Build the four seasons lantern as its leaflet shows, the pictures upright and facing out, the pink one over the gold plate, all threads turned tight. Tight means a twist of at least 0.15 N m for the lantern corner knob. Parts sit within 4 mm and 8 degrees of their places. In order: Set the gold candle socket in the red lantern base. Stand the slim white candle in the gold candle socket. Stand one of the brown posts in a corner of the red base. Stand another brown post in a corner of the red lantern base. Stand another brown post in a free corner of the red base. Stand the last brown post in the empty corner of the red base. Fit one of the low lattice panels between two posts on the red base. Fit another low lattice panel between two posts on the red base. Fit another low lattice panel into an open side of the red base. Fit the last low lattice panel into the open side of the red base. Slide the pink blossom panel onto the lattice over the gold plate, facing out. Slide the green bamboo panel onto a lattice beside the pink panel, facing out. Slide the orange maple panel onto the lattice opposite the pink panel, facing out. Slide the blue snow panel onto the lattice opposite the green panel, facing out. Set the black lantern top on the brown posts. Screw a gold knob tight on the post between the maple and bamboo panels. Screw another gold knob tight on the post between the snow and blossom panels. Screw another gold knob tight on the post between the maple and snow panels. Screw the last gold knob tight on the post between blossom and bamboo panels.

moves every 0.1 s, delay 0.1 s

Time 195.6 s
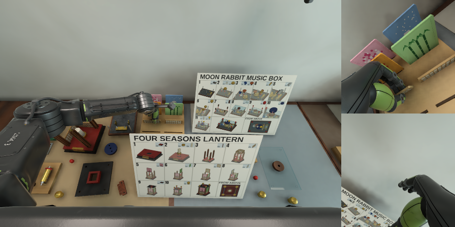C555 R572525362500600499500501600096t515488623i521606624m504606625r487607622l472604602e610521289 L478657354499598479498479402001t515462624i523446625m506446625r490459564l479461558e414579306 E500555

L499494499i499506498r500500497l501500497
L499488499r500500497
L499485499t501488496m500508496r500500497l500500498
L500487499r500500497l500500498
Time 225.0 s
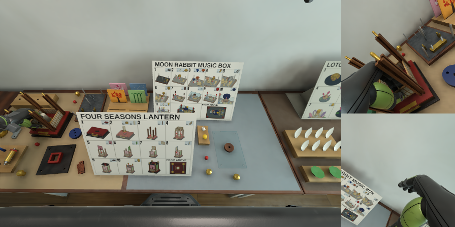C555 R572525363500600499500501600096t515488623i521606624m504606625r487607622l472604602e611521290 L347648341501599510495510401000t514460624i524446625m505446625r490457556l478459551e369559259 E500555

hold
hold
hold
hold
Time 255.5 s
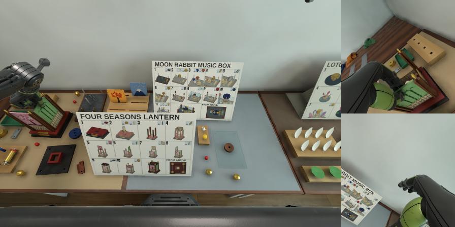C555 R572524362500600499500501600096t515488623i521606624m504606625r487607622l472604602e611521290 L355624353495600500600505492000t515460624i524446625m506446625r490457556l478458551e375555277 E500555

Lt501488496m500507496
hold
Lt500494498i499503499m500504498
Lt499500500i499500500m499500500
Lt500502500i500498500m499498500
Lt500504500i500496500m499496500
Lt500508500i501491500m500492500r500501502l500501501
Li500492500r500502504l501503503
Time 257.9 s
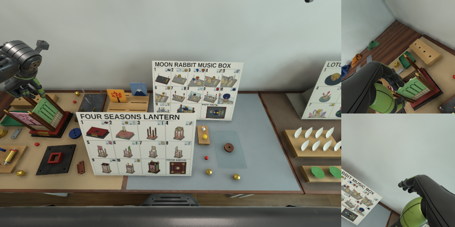C555 R572525362500600499500501600096t515488623i521606624m504606625r487607622l472604602e611521289 L369605352495600500600505492018t515470624i524437626m506437625r490460566l478461559e375550277 E500555

L521486499
L515491499
L507496499
L502498499
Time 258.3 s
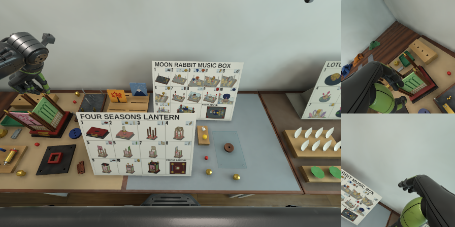C555 R572525362500600499500501600096t515488623i521606624m504606625r487607622l472604602e611521289 L375601353495600500600505492018t515470624i524437626m506437625r490460566l478461559e376548279 E500555

hold
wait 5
B501503500
L500499499 B505511500
L499500499 B510524500
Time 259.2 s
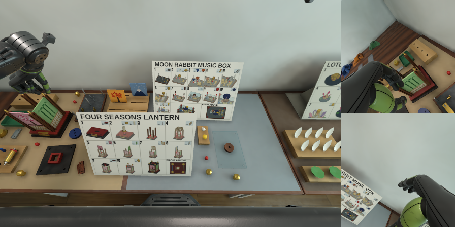C555 R572525362500600499500501600096t515488623i521606624m504606625r487607622l472604602e609521290 L375601353495600500600505492018t515470624i524437626m506437625r490460566l478461560e374548280 E500555

B515536500
B519546500
B522552500
B524556500
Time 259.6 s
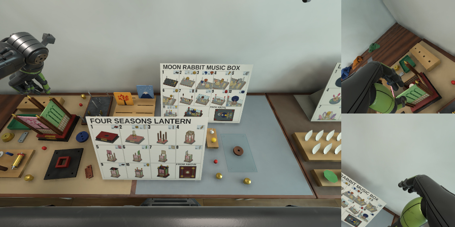C555 R570525363499600499500501600096t515488623i521606624m504606625r487607622l472604602e608521291 L374601353495600500600505492018t515470624i524437625m506437625r490460566l478461559e374548280 E500555

B523555500
B522551500
B519545500
B515536500
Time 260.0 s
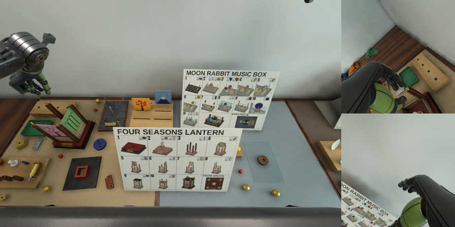C555 R572524362500600499500501600096t515488623i521606624m504606625r487607622l472604602e610521290 L376602352495600500600505492018t515470624i524437625m506437625r490460566l478461559e374548279 E500555

B511526500
B506513500
hold
hold
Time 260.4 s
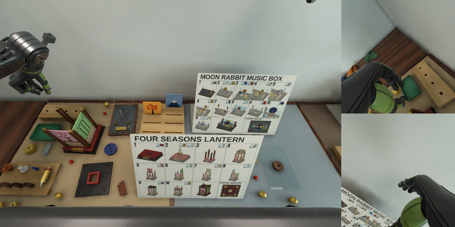C555 R573524362500600499500501600096t515488623i521606624m504606625r487607622l472604602e614521288 L376602352496600500600504492018t515470624i524437625m506437625r490460566l478461560e378548278 E500555

hold
hold
hold
hold
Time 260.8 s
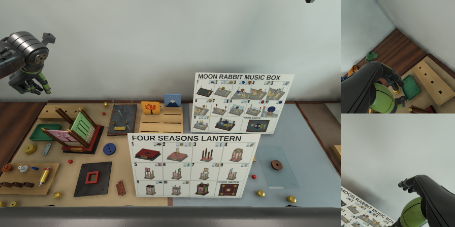C555 R572525362500600499500501600096t515488623i521606624m504606625r487607622l472604602e610521290 L375601353495600500600505492018t515470624i524437625m506437625r490460566l478461559e375548279 E500555

hold
hold
hold
R502499498 L502498498500503500500
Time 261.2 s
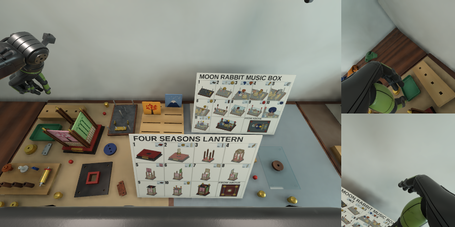C555 R572525362500600499500501600096t515488623i521606624m504606625r487607622l472604602e611521289 L375602352495600500600505492018t515470624i524437625m506437625r490460566l478461560e376548279 E500555

L500498499500521500500
L499498499500541500500
L499498498500551500500
L500497498501552500500
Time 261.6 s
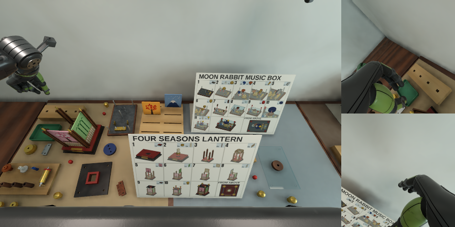C555 R572525362500600499500501600096t515488623i521606624m504606625r487607622l472604602e611521289 L375601352496600501589504454018t515470624i524437625m506437625r490460566l478461560e370548266 E500555

L501497498501550500500
L501497499501549500500
L501497499501544500500
L500497499501540500500
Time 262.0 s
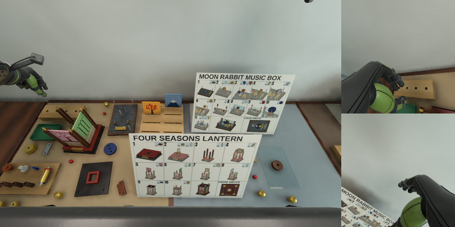C555 R572524363500600499500501600096t515488623i521606624m504606625r487607622l472604602e611521290 L375601353498600503544504410018t515470624i524437625m506437625r490460566l478461560e367548255 E500555

L499497499500537500500
L499497500501535500500
L500497500501536500500
L501498499500537500500
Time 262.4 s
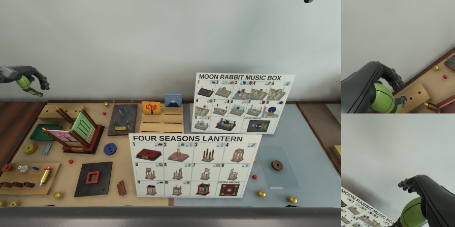C555 R572525363500600499500501600096t515488623i521606624m504606625r487607622l472604602e611521290 L375600353500600504489504401018t515470624i524437625m506437625r490460566l478461560e367548252 E500555

L502497499500539500500e504500523
L501497499501542500500
L501497500501546500500
L502498499500550500500t500501500i500499500m500499500e520501556
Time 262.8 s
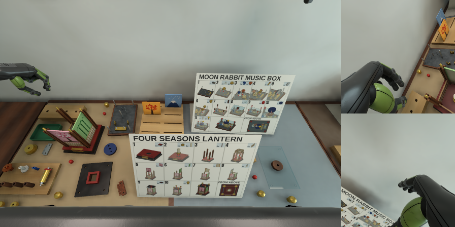C555 R572525363500600499500501600096t515488623i521606624m504606625r487607622l472604602e611521290 L375600353503600503431504428018t515470624i524437625m506437625r490460566l478461560e370549266 E500555

L510498495500542501500
L521499488500529503500
L528503481499520504500
L531504478499517504500
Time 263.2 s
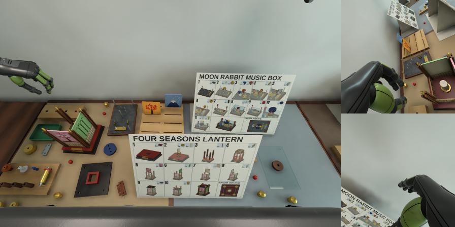C555 R572525362500600499500501600096t515488623i521606624m504606625r487607622l472604602e611521289 L381600349503600501403503474020t515471624i524436626m506436625r490460566l478461560e373549274 E500555

L531505480499516503500
L532506482500516503500
L532506484500516503500
L533506485500517503500
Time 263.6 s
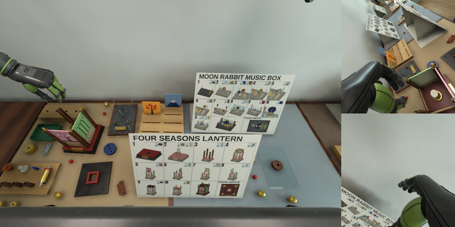C555 R572524362500600499500501600096t515488623i521606624m504606625r487607622l472604602e611521290 L394603342498600501400498498020t515471624i524436626m506436625r490460566l478461560e372549271 E500555

L534506486500517504500
L534506488500516504500
L535507490500516503500e505499511
L535507492501517503500
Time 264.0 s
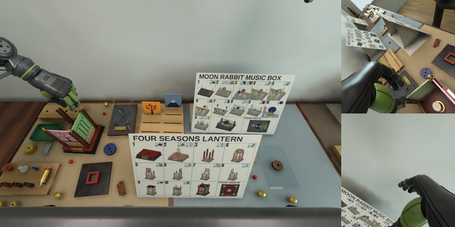C555 R572525362500600499500501600096t515488623i521606624m504606625r487607622l472604602e611521290 L407606337492600502403492523020t515471624i524436626m506436625r490460566l478461560e373550274 E500555

L536507495501517503500
L535507497501516503500
L535507500502516502500
L534507504502517502500
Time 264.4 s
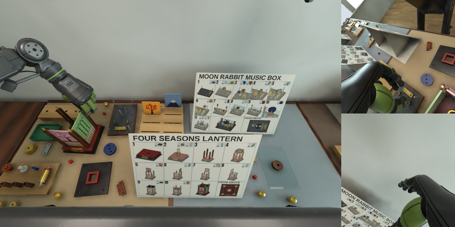C555 R572525362500600499500501600096t515488623i521606624m504606625r487607622l472604602e611521290 L422610335489599506412487546020t515471624i524436626m506436625r490460566l478461560e378551282 E500555

L534508506502517503500
L533508508502516503500e522501528
L533507511502516502500e526501530
L531507514503516502500e527501528
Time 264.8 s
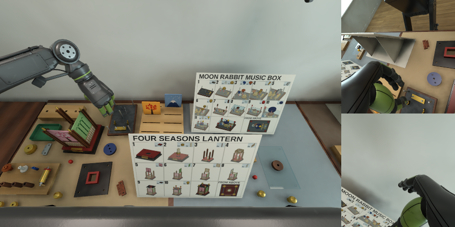C555 R572525362500600499500501600096t515488623i521606624m504606625r487607622l472604602e611521289 L436614339487598512427482566020t515471624i524436626m506436625r490460566l478461560e387552294 E500555

L530508515503517502500
L528507515503517502500
L528508516503517502500
L528508518503516502500
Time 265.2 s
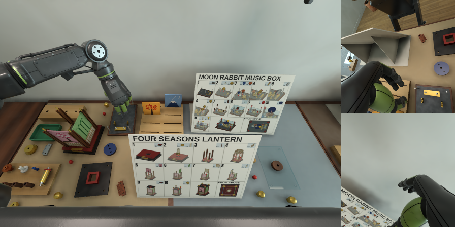C555 R572525362500600499500501600096t515488623i521606624m504606625r487607622l472604602e611521289 L449618346488597519446478581020t515471624i524436626m506436625r490460566l478461560e400554305 E500555

L527508519503516502500
L526508520504517501500
L524509520504517501500
L523510520504516501500
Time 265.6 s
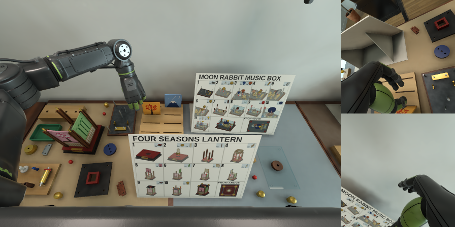C555 R572525362500600499500501600096t515488623i521606624m504606625r487607622l472604602e611521289 L461622355491596526468473591020t515471624i524436626m506436625r490460566l478461560e415556313 E500555

L523512520504516501500
L522513519504516501500
L519515517503516500500e538505508
L514516513503514500500
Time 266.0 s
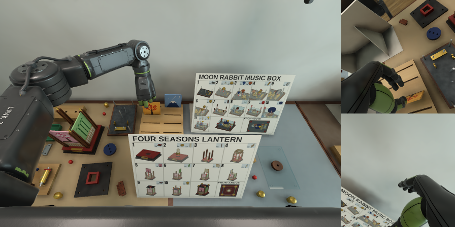C555 R572525362500600499500501600096t515488623i521606624m504606625r487607622l472604602e611521289 L471627365497595531491468594020t515471624i524436626m506436625r490460566l478461560e431559317 E500555

L508512507503509500500
L503505502502504500500
hold
hold
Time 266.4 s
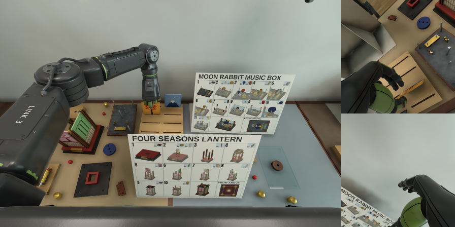C555 R571525362500600499500501600096t515488623i521606624m504606625r487607622l472604602e610521289 L474631368501594534502466594020t515471624i524436626m506436625r490460566l478461560e435560318 E500555

hold
hold
hold
L497499499
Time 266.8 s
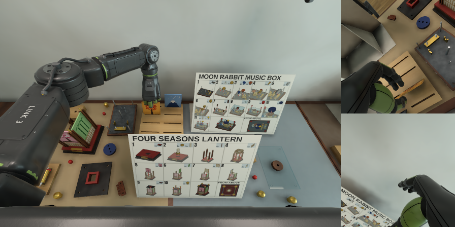C555 R572525362500600499500501600096t515488623i521606624m504606625r487607622l472604602e610521289 L474631368501594534502466594020t515471624i524436626m506436625r490460566l478461560e436560318 E500555

hold
hold
hold
L499501499
L499509500499500500500
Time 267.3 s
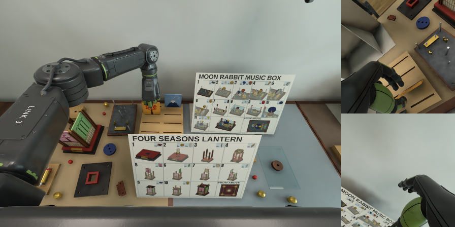C555 R572525362500600499500501600096t515488623i521606624m504606625r487607622l472604602e610521289 L474632368501594534502466594020t515471624i524436626m506436625r490460566l478461560e435560318 E500555

L498518502
L498521502499500500500
L498520500
L499512499
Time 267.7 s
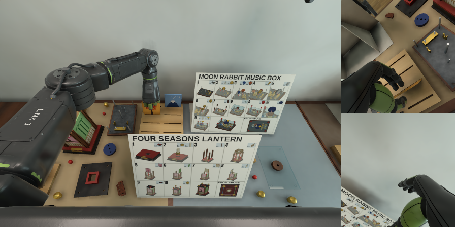C555 R572525362500600499500501600096t515488623i521606624m504606625r487607622l472604602e610521289 L473638369501595533502467595020t515471624i524436626m506436625r490460566l478461560e439564317 E500555

hold
hold
Lt500495500i500505500m500504500
hold
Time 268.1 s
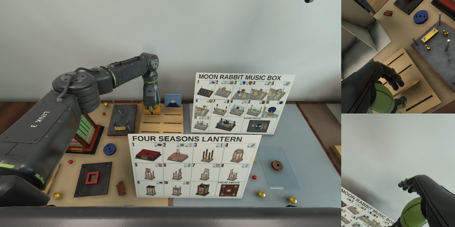C555 R572525362500600499500501600096t515488623i521606624m504606625r487607622l472604602e610521289 L473642369501595533502467595020t515470624i524436626m506436625r490460566l478461560e441566317 E500555

Lt500495500i500506500m500504500
Lt500496500i500506500m500505500
Lt500496500i500506500
Lt500496500i500506500m500505500
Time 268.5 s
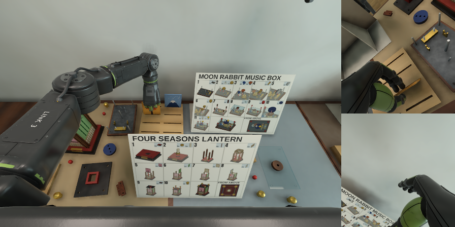C555 R572525362500600499500501600096t515488623i521606624m504606625r487607622l472604602e610521289 L473642369501595533502467595006t515464624i524444626m506443625r490460566l478461560e441566317 E500555

Lt500499500i500501499m500505500
Lt500500499m500505500
Lt501493498i499506498m500501499r500500499
Lt501487496i498508498m500503497r500500497l501499498
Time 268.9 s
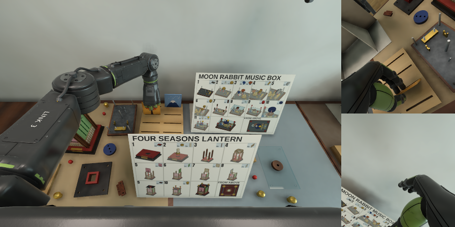C555 R572525362500600499500501600096t515488623i521606624m504606625r487607622l472604602e610521289 L473641369501595532502468595005t515465625i524445625m506445626r490460566l478461560e441566317 E500555

L499498499t502483494i498510497m500506496
L499494499t501485495r500500497l501500497
L499489499r500500497l500500498
L499486499m499506497r500500497l500500498
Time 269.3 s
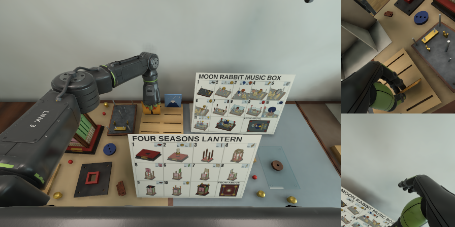C555 R572525362500600499500501600096t515488623i521606624m504606625r487607622l472604602e610521289 L473639369501595532502468595002t515462624i525446626m507445625r490460562l479460556e440565317 E500555

L498486499r500500497l500500498
hold
L499497498m499506497r500499497l501499498
hold
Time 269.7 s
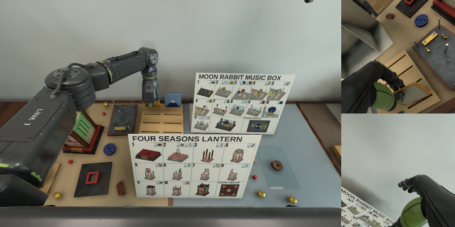C555 R572525362500600499500501600096t515488623i521606624m504606625r487607622l472604602e610521289 L473636369501595533502467595000t514461624i524447625m506445625r490460559l479460554e439563317 E500555

Lt502487496r500499498l500499498
L499496498
L498483498500499500500
L497467496500497500500r500499499l500499499e489481502
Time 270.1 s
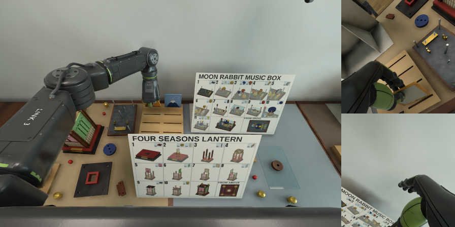C555 R572525362500600499500501600096t515488623i521606624m504606625r487607622l472604602e610521289 L473633369500595533501467595000t514460624i524447626m506445625r490459557l478459552e437562318 E500555

L494456492499494500500e482475501
L491451488499491500500e477475499
L488451485499487500500r499499499e474477497
Re499500502 L486457482498485500500e473480495
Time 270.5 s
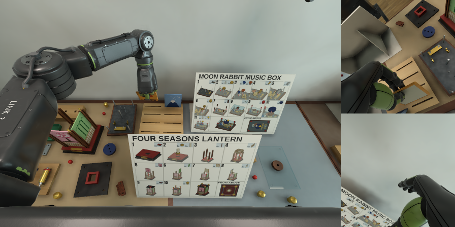C555 R571525362500600499500501600096t515488623i521606624m504606625r487607622l472604602e610521289 L470614365496595532489468594000t514460624i524447626m506445625r490458557l478458551e427551317 E500555

L485466481497484499500e473486493
L485472481498483499500e474489492
L485476481498482499500e476491492
L485478482498482499500e476491490
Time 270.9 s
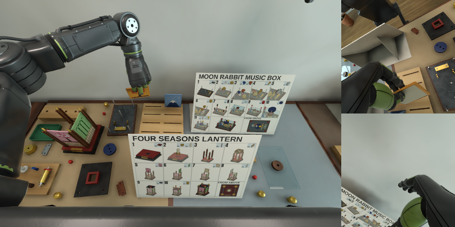C555 R572524362500600499500501600096t515488623i521606624m504606625r487607622l472604602e610521289 L464601357489596527466471589000t514460624i524447626m506445625r490457556l478458551e414545313 E500555

L485481482497483499500
L485482482498483499500
L485485483498483499500
L484486484498483499500
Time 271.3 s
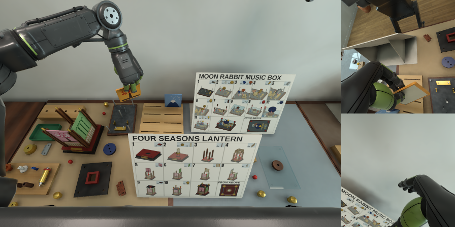C555 R572524362500600499500501600096t515488623i521606624m504606625r487607622l472604602e610521289 L457594350484596521444474578000t514460624i524447626m506445625r490457556l478458551e404542308 E500555

L484488485498483498500
L485488485498483498500
L485489485498483498500
L485490486499483498500e480495483
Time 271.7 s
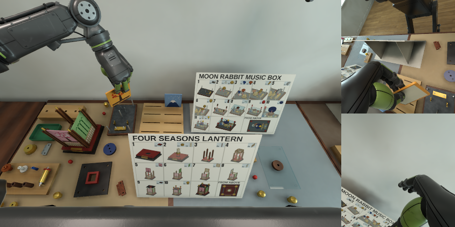C555 R572524362500600499500501600096t515488623i521606624m504606625r487607622l472604602e610521289 L451589343482597514425477562000t514460624i524447626m506445625r490457556l478458551e394541301 E500555

L484491487499483498500
L484491488498483499500
L484492488498483498500
L485492489499483498500
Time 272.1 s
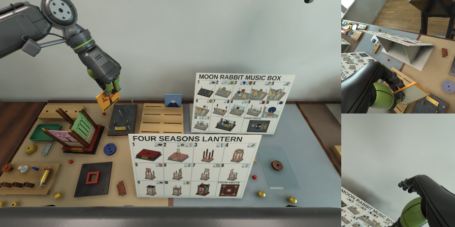C555 R572525362500600499500501600096t515488623i521606624m504606625r487607622l472604602e611521289 L445586338482598508411480542000t514460624i524447626m506445625r490457556l478458551e385540292 E500555

L485493490499483498500
L485493492499483498500
L485494492500483498500t503487495m500507496
L485495492500483498500
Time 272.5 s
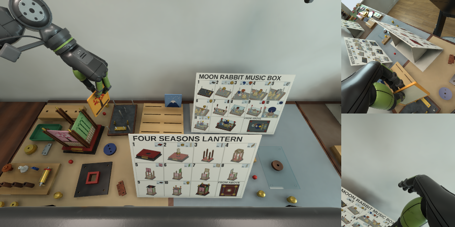C555 R572525362500600499500501600096t515488623i521606624m504606625r487607622l472604602e611521290 L438584335483599502403483518000t515460624i524447626m506445625r490457556l478458551e378541283 E500555

L485495493500483498500
L484494494500483498500
L484495495500484498500
L485495496500483498500
